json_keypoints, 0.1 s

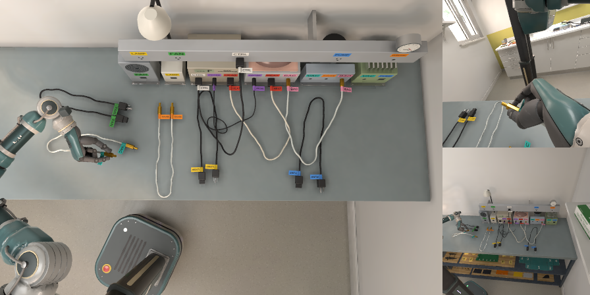R 133 -463 1014, -77 -19 -60, -27 96 4, 2, tips 20 34 124, 16 58 125, 6 45 62, -10 43 56, -22 42 51. Base. Camera -259 -502 2125, 5 -12 -99, -91 -41 0
{"arm": {"points": [226.3, -440.3, 1086.6, 136.5, -473.6, 1013.5, 130.5, -452.5, 1014.5], "thumb": [19.8, 34.3, 123.6], "index": [15.8, 57.7, 125.3], "middle": [6.4, 44.8, 62.5], "ring": [-10.3, 42.8, 55.7], "little": [-21.8, 41.6, 51.0]}, "base": [0.0, 0.0, 0.000]}

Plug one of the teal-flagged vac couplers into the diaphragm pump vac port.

{"arm": {"points": [235.2, -434.3, 1124.4, 135.8, -471.1, 1067.4, 130.3, -451.9, 1068.0], "thumb": [21.4, 63.3, 110.0], "index": [21.7, 28.5, 110.3], "middle": [6.4, 44.6, 63.1], "ring": [-10.5, 43.1, 55.5], "little": [-21.4, 41.6, 51.0]}}
